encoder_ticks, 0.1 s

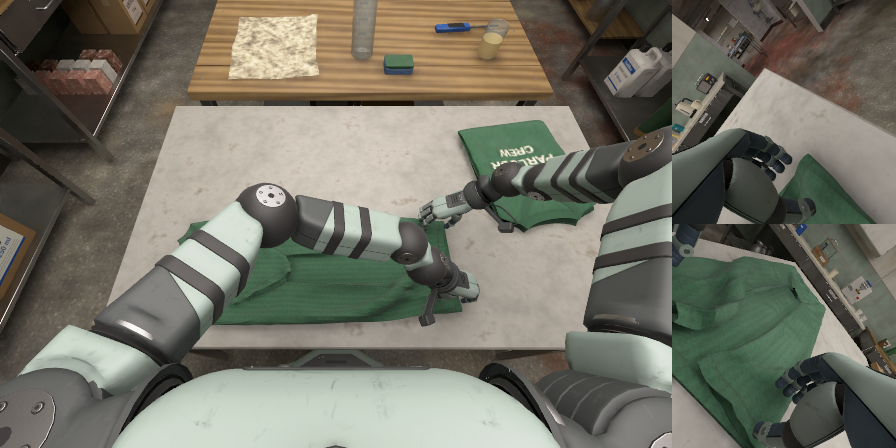R joints 101 33 9 78 -24 -39 -106, 473 -254 41, -1 3 -100, 0 100 3, 40, tips 12 13 104, 18 65 105, 3 66 105, -10 67 102. L joints 72 -17 70 78 33 14 -94, 290 -260 43, 0 -2 -100, 0 100 -2, 41, tips 13 -13 104, 18 -66 105, 3 -66 105, -11 -66 102. Torso joints 827. Base. Head 0 62. Camera 119 -3 720, 47 0 -88, 0 -100 0
3194,2418,2153,2934,1778,1608,845,40,12,13,104,18,65,105,3,66,105,-10,67,102,2869,1849,2843,2930,2420,2209,976,41,13,-13,104,18,-66,105,3,-66,105,-11,-66,102,827,0,0,2048,2047,2754

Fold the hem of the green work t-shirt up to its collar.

3193,2417,2153,2936,1778,1611,845,40,13,13,104,18,66,105,3,66,105,-10,67,102,2868,1851,2841,2931,2417,2209,975,40,13,-13,104,18,-66,105,3,-66,105,-11,-66,102,827,0,0,2048,2047,2752
